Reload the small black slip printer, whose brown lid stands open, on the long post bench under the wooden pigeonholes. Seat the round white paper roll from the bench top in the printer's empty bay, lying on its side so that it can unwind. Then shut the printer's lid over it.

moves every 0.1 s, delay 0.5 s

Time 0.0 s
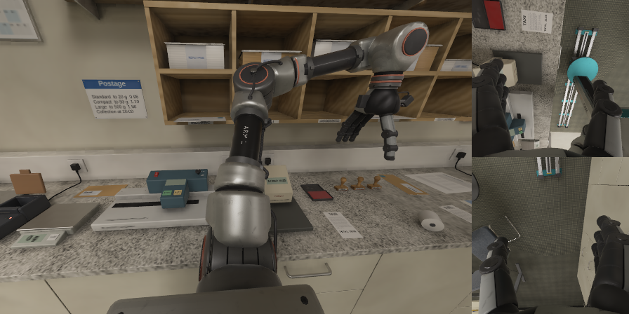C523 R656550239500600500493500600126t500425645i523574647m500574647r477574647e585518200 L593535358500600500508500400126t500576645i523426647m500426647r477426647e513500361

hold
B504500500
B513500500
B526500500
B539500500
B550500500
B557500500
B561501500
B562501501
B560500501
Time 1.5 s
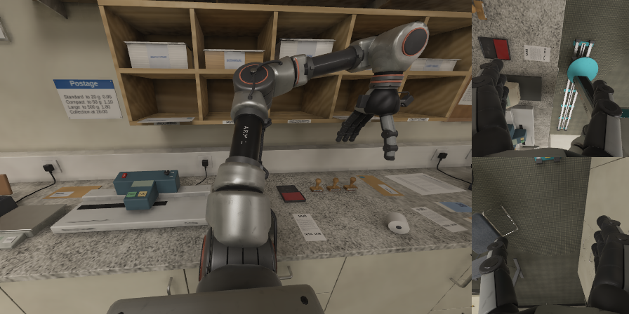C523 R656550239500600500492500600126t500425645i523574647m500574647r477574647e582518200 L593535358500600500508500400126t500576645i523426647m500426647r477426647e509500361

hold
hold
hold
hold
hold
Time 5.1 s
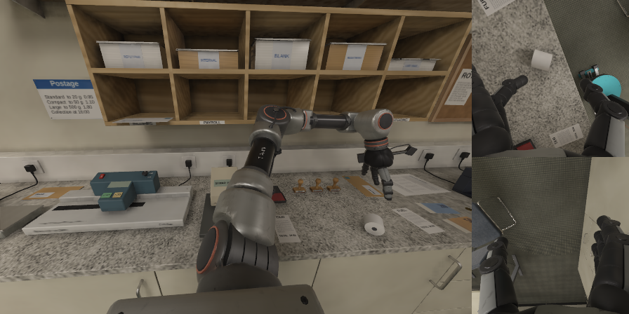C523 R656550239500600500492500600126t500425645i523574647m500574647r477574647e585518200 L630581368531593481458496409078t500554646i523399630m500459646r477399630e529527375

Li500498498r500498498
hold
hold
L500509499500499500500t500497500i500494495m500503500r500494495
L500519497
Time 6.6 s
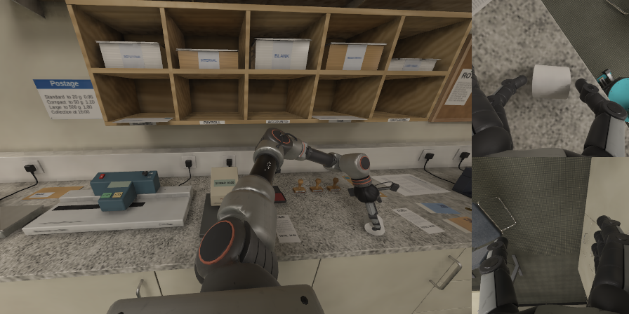C523 R656550239500600500493500600126t500425645i523574647m500574647r477574647e585518200 L638615370541587472443500418072t500547645i523398629m500458647r477398629e533545379

Lt500498500i500499499m500503500r500499499
Lt500494499i500501501m500511498r500501501
Lt500490498i500504503m500518496r500504503
Lt500487498i500507506m500520495r500507506
Lt500486498i500507505m500520495r500507505
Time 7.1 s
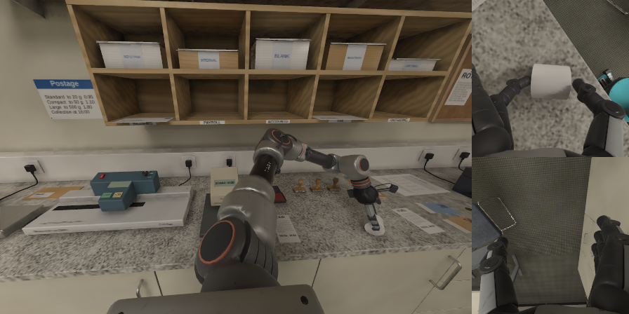C523 R656550239500600500492500600126t500425645i523574647m500574647r477574647e585518200 L638616370541587472443500418059t500542645i523399630m500465646r477399630e533545379

Lt500486498i500506505r500506505
Li500507505r500507505
Li500507504r500507504
L500498500
L500490500i500504502r500504502
L499481500500499500500i500506503r500506503
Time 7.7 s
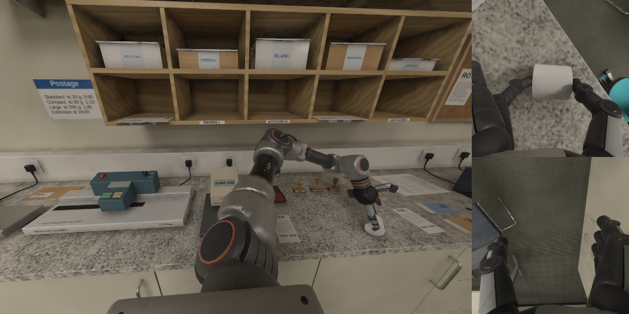C523 R656550239500600500492500600126t500425645i523574647m500574647r477574647e585518200 L638616370541587472443500418052t500538645i523405635m500469646r477405635e533545379

L496473498500497500500
L493467496500493500500i500506503r500506503
L488466493500484500500
L483468490500475500500e472485504
L474469486500471500500
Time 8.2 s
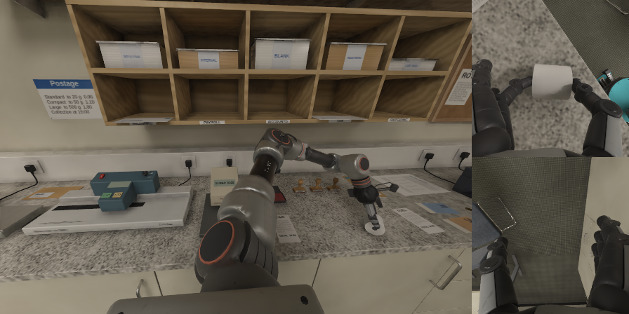C523 R656550239500600500492500600126t500425645i523574647m500574647r477574647e585518200 L638614370541587472443500418051t500538645i523414641m500469646r477414641e533544379

L464470481500471501500
L455473476500472501500
L450477474500474501500
L447480473500477501500
L445483473500478502500e468484494
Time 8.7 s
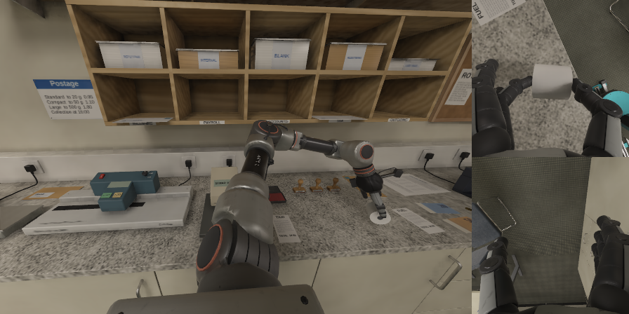C523 R656550239500600500492500600126t500425645i523574647m500574647r477574647e585518200 L633598367547586482465500406051t500538645i523421645m500469646r477421645e522537380

L445484473499479502500e470476489
L446483473499479502500e472471486
L449484474500480502500
L455487477500483502500
L467490484500488502500
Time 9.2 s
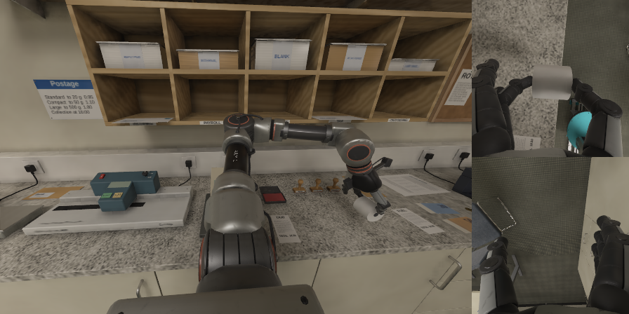C523 R656550239500600500492500600126t500425645i523574647m500574647r477574647e585518200 L609584355551586508515500401051t500538645i523421645m500469646r477421645e502532381

L479494490500492502500
L490498495
L497500498499499501500
hold
L500500500500500501500
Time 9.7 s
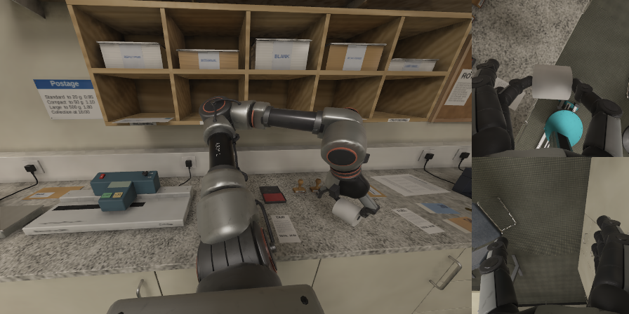C523 R656550239500600500493500600126t500425645i523574647m500574647r477574647e585518200 L581575341545586525550499414051t500538645i523421645m500469646r477421645e487518374

hold
L500499500
B499500501
B492500506
B480500515
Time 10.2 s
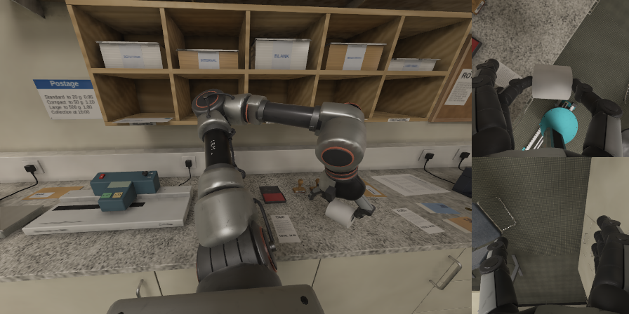C523 R656550239500600500492500600126t500425645i523574647m500574647r477574647e585518200 L575574338542586528557499418051t500538645i523421645m500469646r477421645e484515371

B466500525
B454501534
B446502540
L497499501500500499500 B442504543
B441506543
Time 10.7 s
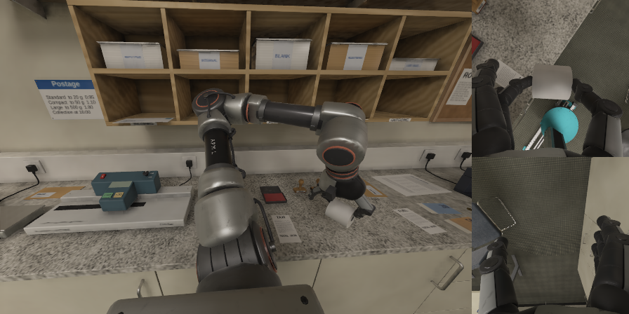C523 R656551239500600500492500600126t500425645i523574647m500574647r477574647e584518200 L575574338541587529557500418051t500538645i523421645m500469646r477421645e484514371

B445507541
L500500499 B453508536
B464508528
B477506518
B490502509
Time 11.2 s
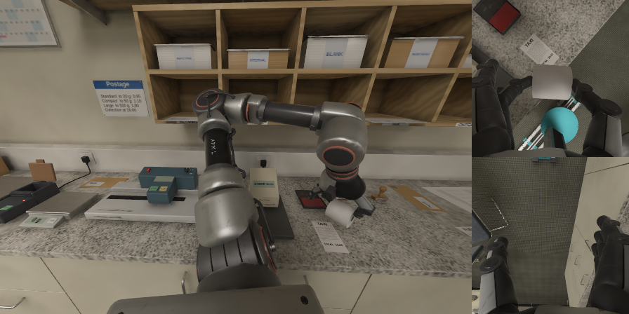C523 R656550239500600500492500600126t500425645i523574647m500574647r477574647e585518200 L575573338541586528557500418051t500538645i523421645m500469646r477421645e485515371

B493501506
B484504513
B469509523
B456513533
B447516539
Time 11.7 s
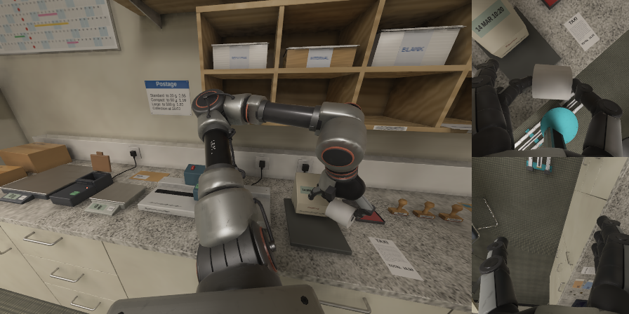C523 R657549239501600500493501600126t500425645i523574647m500574647r477574647e587518199 L575573338542586528557499418051t500538645i523421645m500469646r477421645e486515370

B443519543
B444521543
B448521541
B455520536
B465518529
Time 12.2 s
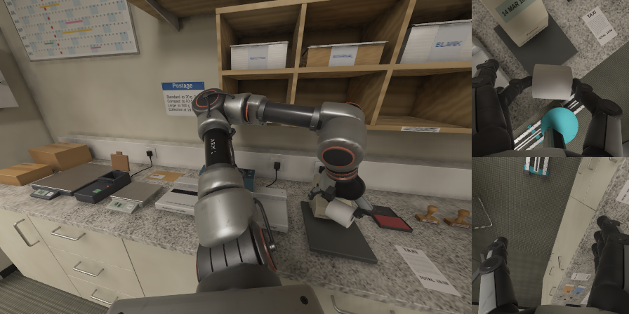C523 R656551240499600500492500600126t500425645i523574647m500574647r477574647e584518200 L575574339541587529557500418051t500538645i523421645m500469646r477421645e483514371

B477513520
B489506510
B494503506
B487507511
B474515521
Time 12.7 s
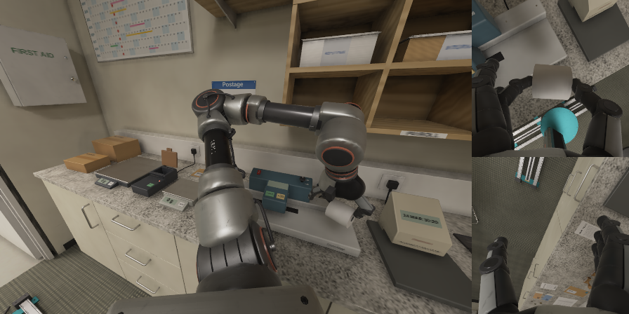C523 R656550239500600500493500600126t500425645i523574647m500574647r477574647e586518200 L575574338542586528557500418051t500538645i523421645m500469646r477421645e485515371

B463523532
B455528540
B450532544
B451535544
B455534541
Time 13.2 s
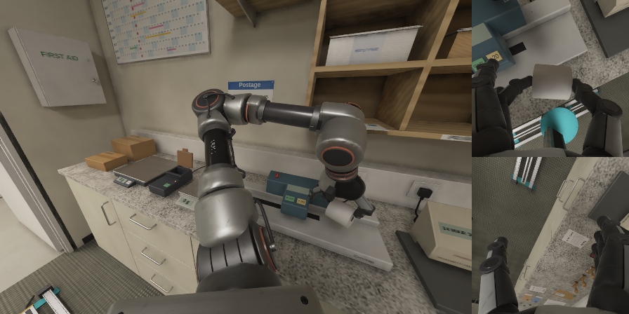C523 R656551240499600500493500600126t500425645i523574647m500574647r477574647e583518201 L575574339541587529557501418051t500538645i523421645m500469646r477421645e482515372

B461531537
B470527530
B480519521
B490509510
B495505506
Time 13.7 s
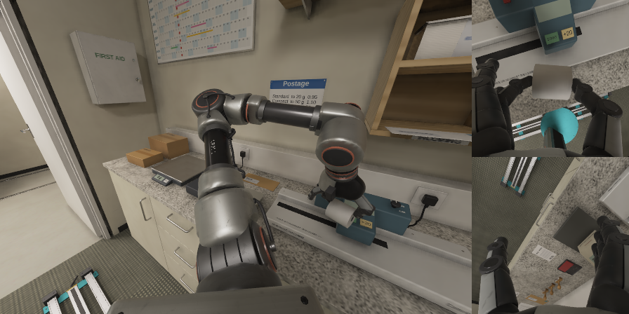C523 R656550239500600500492500600126t500425645i523574647m500574647r477574647e585518200 L575574338542586528557500418051t500538645i523421645m500469646r477421645e485515371

B490510511
B479520522
B469531532
B463539540
B461544544
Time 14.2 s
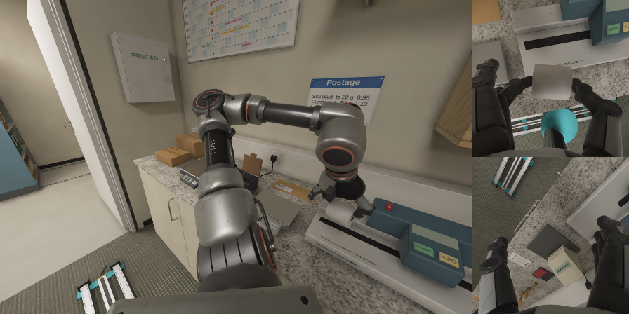C523 R656550239500600499493501600126t500425645i523574647m500574647r477574647e586518199 L575574338542586528557499418051t500538645i523421645m500469646r477421645e486515369

B462546544
B465545542
B471541537
B478533530
B485523521
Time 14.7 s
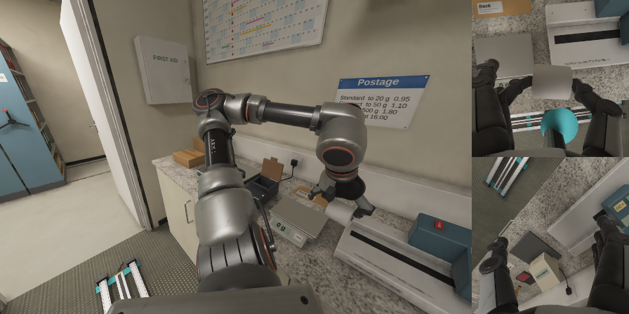C523 R656550240500600500492500600126t500425645i523574647m500574647r477574647e585518200 L575574338541586529557500418051t500538645i523421645m500469646r477421645e485514370

B493511510
hold
hold
hold
hold
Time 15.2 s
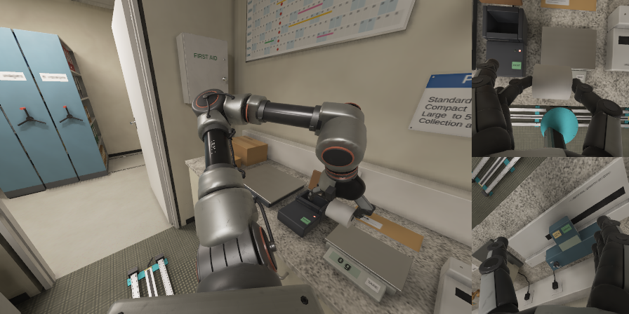C523 R656550239500600499492501600126t500425645i523574647m500574647r477574647e586518199 L575574338542586528557499418051t500538645i523421645m500469646r477421645e485515370

hold
hold
hold
hold
hold
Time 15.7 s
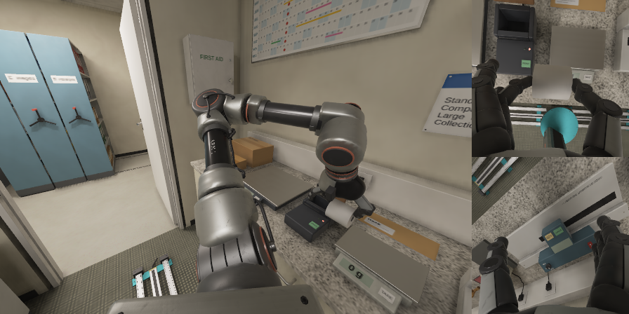C523 R656551239500600500493500600126t500425645i523574647m500574647r477574647e585518201 L575574339541586529557500418051t500538645i523421645m500469646r477421645e484515372

L502501509
L504503519
L508505532
L511508543
L514510551e491519507
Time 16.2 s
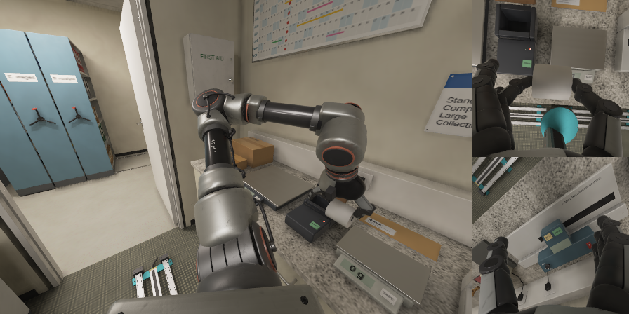C523 R656550239500600500493500600126t500425645i523574647m500574647r477574647e585518200 L575574338541586529557500418051t500538645i523421645m500469646r477421645e484515371

L515512555e493513504
L514515556
L514518555
L512520549
L510519542
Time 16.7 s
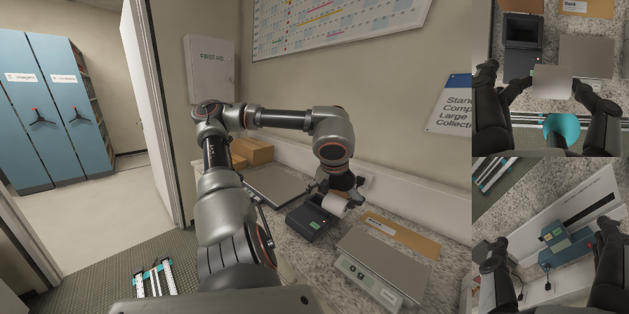C523 R656550239500600500492500600126t500425645i523574647m500574647r477574647e585518200 L578576352541587528557500418051t500538645i523421645m500469646r477421645e481523375

L508515531
L505510520
L502505509
L500501502
hold
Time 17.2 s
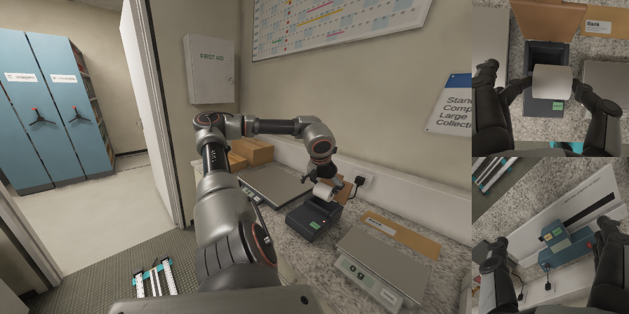C523 R656550239500600500492500600126t500425645i523574647m500574647r477574647e585518200 L586585381541587528556499417051t500538645i523421645m500469646r477421645e480531378

L500499500
L501500500
L506505498
L511509496
L514513495
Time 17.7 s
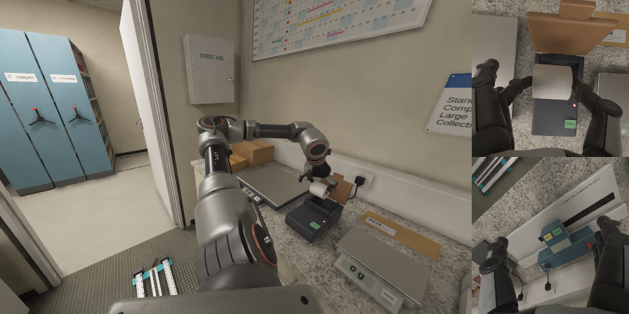C523 R656550239500600500493500600126t500425645i523574647m500574647r477574647e585518200 L588590390541587528557500418051t500538645i523421645m500469646r477421645e482534379

L513517495
L509518497
L503519498
L500519499500500500500
L500520500
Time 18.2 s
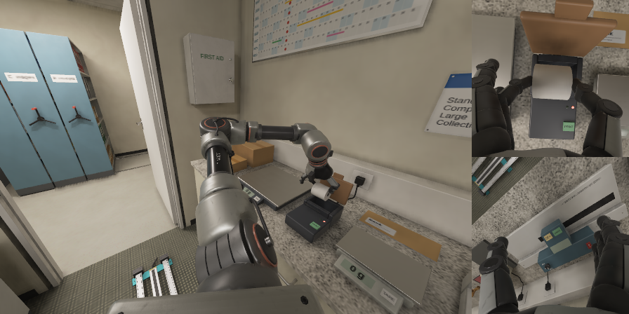C523 R656550239500600500493500600126t500425645i523574647m500574647r477574647e585518200 L591592390541586528557500418051t500538645i523421645m500469646r477421645e485535380

L500519500
L500516500
L500511499
L499507500
L499506500
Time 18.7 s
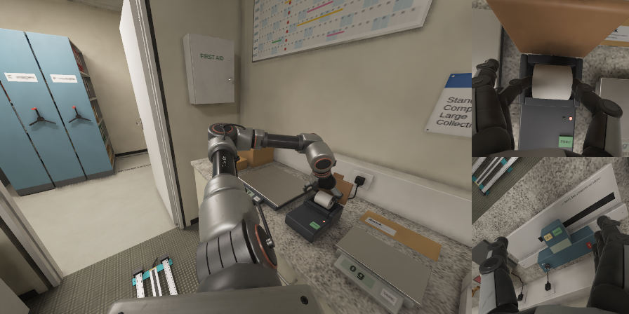C523 R656550239500600500492500600126t500425645i523574647m500574647r477574647e585518200 L595602388541587529557500418051t500538645i523421645m500469646r477421645e489540382

L500505500t500489498i500501500m500515497r500501500
L500504500t500496500m500505500
L500502500t500501500i500499500m500499500r500499500
Lt500501500i500499500m500499500r500499500
L500501500t500502500m500498500
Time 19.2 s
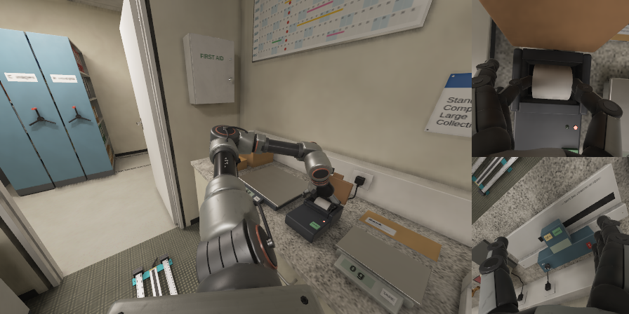C523 R656550239500600500492500600126t500425645i523574647m500574647r477574647e585518200 L595610388541587528557500418051t500538645i523421645m500469646r477421645e490542383

L500500500t500503500m500497500
Lt500503500
Lt500504500m500496500
L500500500
Lt500505500m500495500
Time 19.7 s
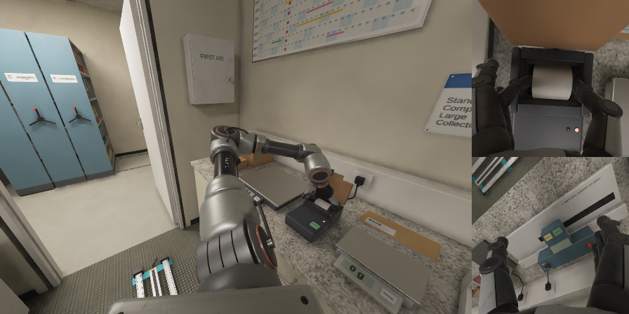C523 R656550239500600500492500600126t500425645i523574647m500574647r477574647e585518200 L595611388541586529557500418053t500539645i523421645m500468646r477421645e491543383

hold
L500499500t500506500m500494500
L500491500t500508500m500491500
L501481500t500509500m500491500
L504472502501500499500m500496500
L507466505502500497500t500499500i500490495r500490495
L512460508503500495500t500495500i500486492r500486492
L517456512504500493500i500483489r500483489
L522458515505501492500i500487490r500487490
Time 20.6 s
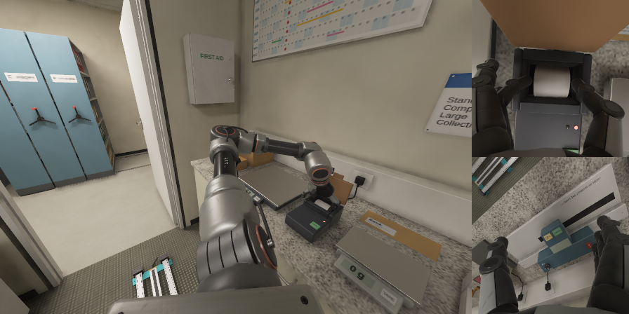C523 R656550239500600500492500600126t500425645i523574647m500574647r477574647e585518200 L595609388541587529557500418063t500543645i523421645m500462646r477421645e490542383

L527464516505501492500i500491493r500491493
L531481519504500495500i500494495r500494495
L531501521e541570508
L522517516
L510522507
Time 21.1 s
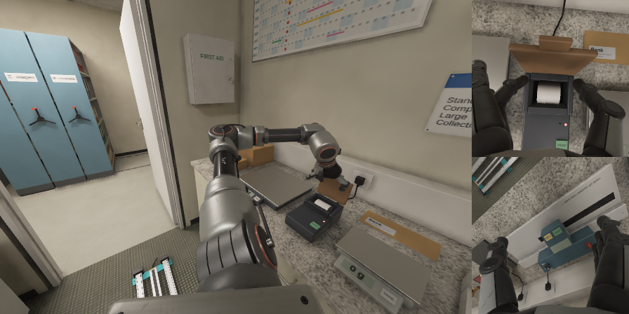C523 R656550239500600500492500600126t500425645i523574647m500574647r477574647e585518200 L601587393548581533557500418065t500543645i523406636m500460646r477406636e490541383

L495513496e485472499
L484503487e474444497
L479499483
L477501484
L476505485
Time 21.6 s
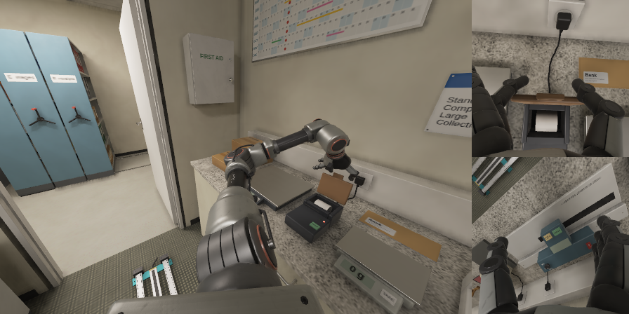C523 R656551239500600500492500600126t500425645i523574647m500574647r477574647e585518199 L615585401553577535556500417065t500542645i523398630m500460646r477398630e504565385

L475508484499500500500
L474511484
L475514484t500500501
L478517485
L482520487
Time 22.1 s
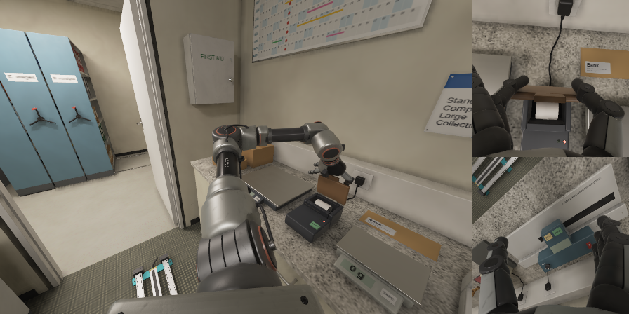C523 R656550239500600500493500600126t500425645i523574647m500574647r477574647e585518200 L606587395553576537557500418064t500542645i523398630m500460646r477398629e494542383

L486520490
L489518493
L492514495
L495510496
L497508498
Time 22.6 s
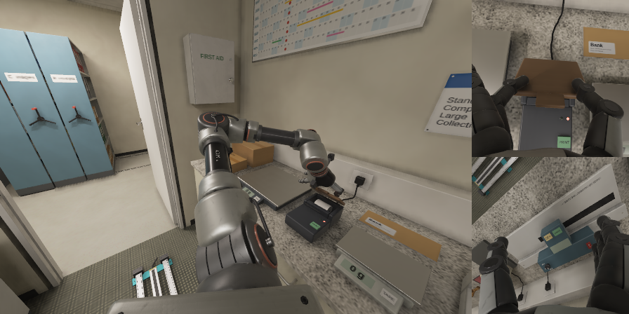C523 R656550239500600500493500600126t500425645i523574647m500574647r477574647e585518200 L593594386554576537557500418064t500542645i523398630m500460646r477398629e482531378

L498507499
L499505499
hold
L500502500
L500502500
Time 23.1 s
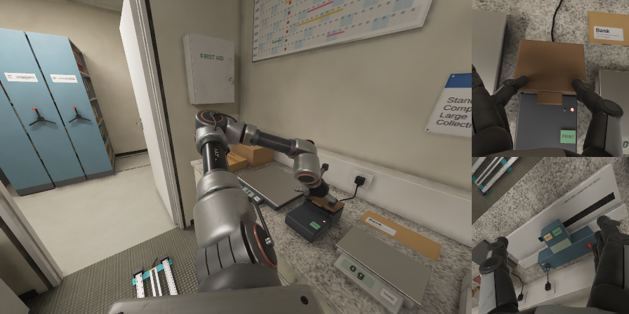C523 R656550239500600500493500600126t500425645i523574647m500574647r477574647e585518200 L588602383553576536557500418064t500542645i523398630m500460646r477398629e480529377

L500502500
L500502500
L500502500
L499503500t500500499
hold
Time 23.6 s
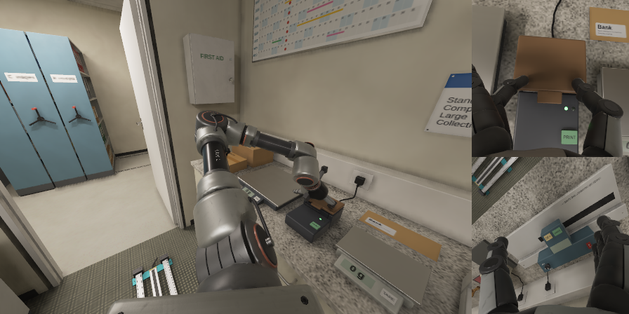C523 R656550239500600500492500600126t500425645i523574647m500574647r477574647e585518200 L588604383553577536557500418064t500542646i523398630m500460646r477398629e481530377

hold
Lm500500501
L500502500
L500501500t500503500m500497501
L499495499m500496501
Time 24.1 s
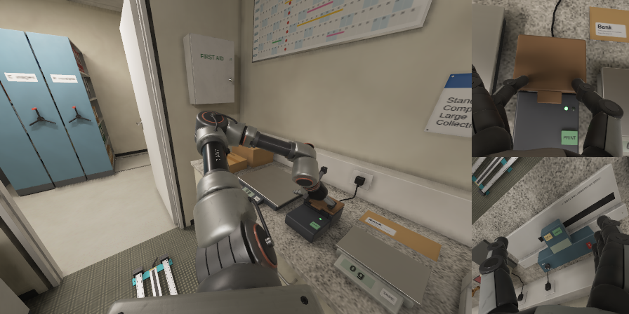C523 R656550239500600500492500600126t500425645i523574647m500574647r477574647e585518200 L587605383554576536557499418064t500542645i523398630m500460646r477398629e481530377

L496488498
L491478494t500507500m500493500
L485470489t500511500m500490499
L478469484
L473472481t500506500
L472476481
L475480484m500499500
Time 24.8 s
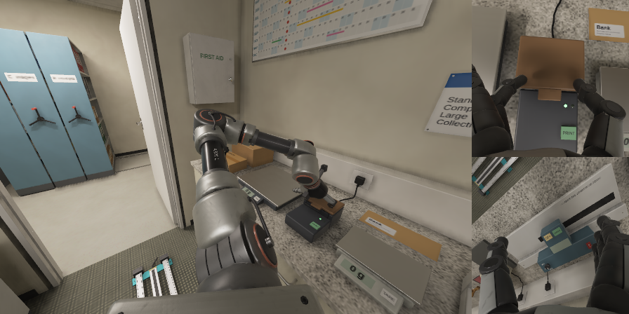C523 R656550239500600500493500600126t500425645i523574647m500574647r477574647e585518200 L586601382553577536557500418070t500544645i523398630m500457647r477398629e479528376

L482485488
L488491492
L495496496
hold
hold
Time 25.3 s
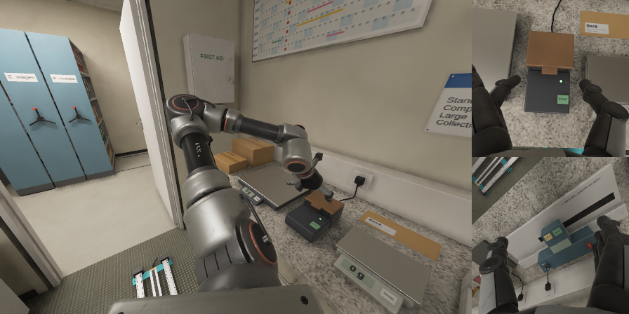C523 R656550239500600500492500600126t500425645i523574647m500574647r477574647e585519200 L573586373553576537557500418089t500554645i523398630m500448646r477398629e466518366

L500500500
hold
hold
hold
hold
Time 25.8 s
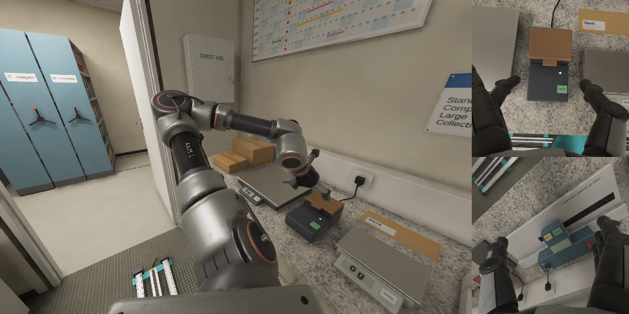C523 R656550239500600500493500600126t500425645i523574647m500574647r477574647e585518200 L569582370553576536557500418089t500554645i523398630m500447646r477398629e459515361

hold
hold
hold
hold
hold
hold
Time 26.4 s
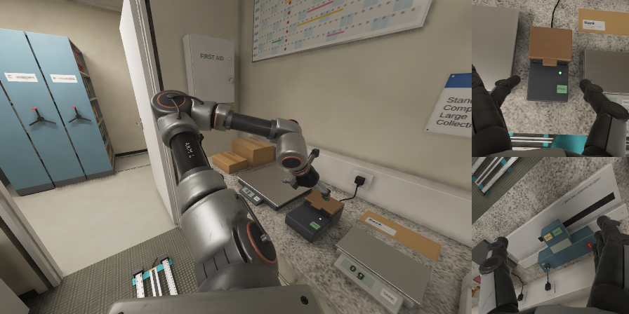C523 R656550239500600500492500600126t500425645i523574647m500574647r477574647e585518200 L569582370553577536557500418089t500554645i523398630m500447646r477398629e459515361

hold
hold
hold
hold
hold
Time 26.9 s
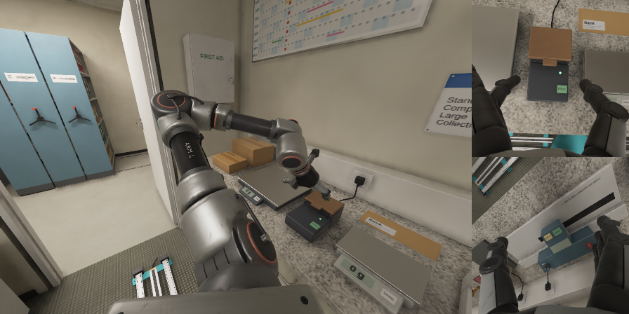C523 R656550239500600500492500600126t500425645i523574647m500574647r477574647e585518200 L569582370553577536557500417089t500554645i523398630m500447646r477398629e459515361

done
